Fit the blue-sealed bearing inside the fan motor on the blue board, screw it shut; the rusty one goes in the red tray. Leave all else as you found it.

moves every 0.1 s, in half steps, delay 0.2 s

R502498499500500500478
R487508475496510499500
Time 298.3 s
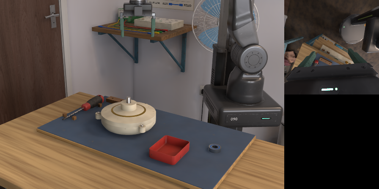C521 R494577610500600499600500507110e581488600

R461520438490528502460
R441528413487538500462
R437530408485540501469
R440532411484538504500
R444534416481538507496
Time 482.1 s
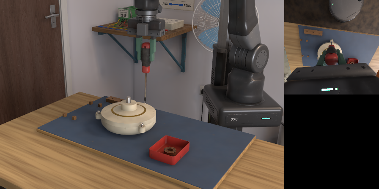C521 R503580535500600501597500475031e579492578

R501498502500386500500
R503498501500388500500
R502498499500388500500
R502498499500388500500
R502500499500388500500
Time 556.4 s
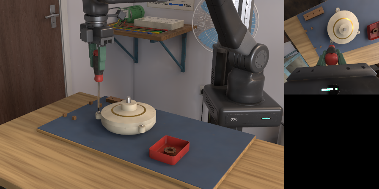C521 R466582516500600500559500419031e548514558

R504504501500614500500
R502504499500614500500
R502504499500614500500
R501504497500614500500
R501504497500614500500
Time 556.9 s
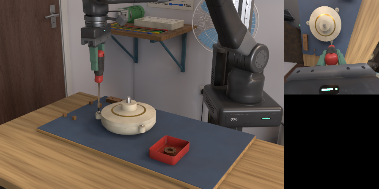C521 R466582515500600500458500409031e548514557

R500502500500606500500
R502494499500568500500
R503486501500518500500
R505486502500456500500
R504492505500410500500
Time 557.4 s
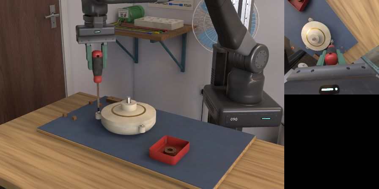C521 R465582515500600500405500470031e548515557

R503496503500392500500
R503498503500388500500
R504498505502388499500
R502498506502388499500
R502498506499388498500
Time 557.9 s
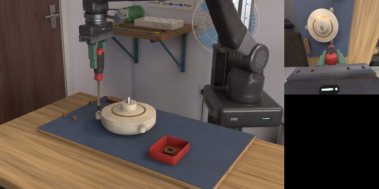C521 R466580515500600500462500407031e548514557

R502498506499388498500
R499498504500388500500
R499498504500386500500
R499498504500386500500
R499496503500388500500
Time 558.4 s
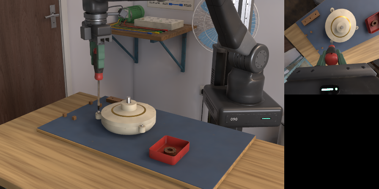C521 R465580516500600500563500422031e548514557

R499496503500388500500
R501498502500388500500
R500498500500388500500
R500498500500388500500
R500498500500386500500
